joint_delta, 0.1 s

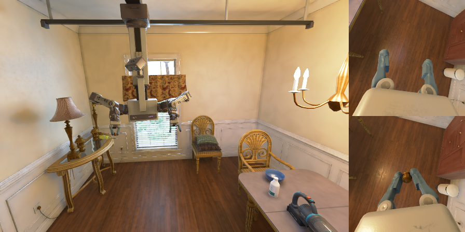R joints 137 42 51 119 52 14 139, 475 -201 647, 70 6 -71, 30 -93 21, 15. L joints 144 55 39 134 53 22 157, 416 256 605, 68 0 -73, -2 -100 -1, 72. Torso joints 829. Base. Camera 1526 28 1006, -95 19 -24, 20 98 -2

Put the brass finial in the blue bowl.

R501501500502500501501485 L500500500501501500501500 B519556564
